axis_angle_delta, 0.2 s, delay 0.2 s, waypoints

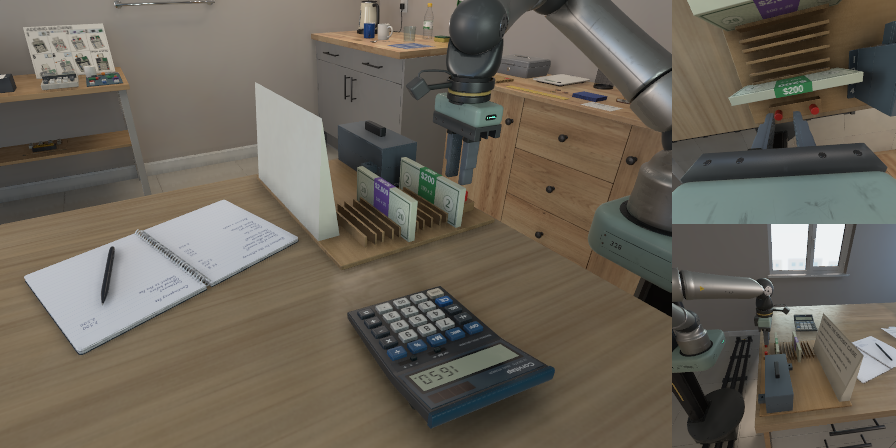R 442 -140 70, 0 0 -100, -8 -100 0, 26. Base. Camera 913 376 350, -37 -79 -49, -90 44 -1

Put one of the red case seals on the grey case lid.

position: -0.3 1.2 -1.0; rotation: 0.05 -0.03 1.00 5.5
base: 0.0 0.0 0.0
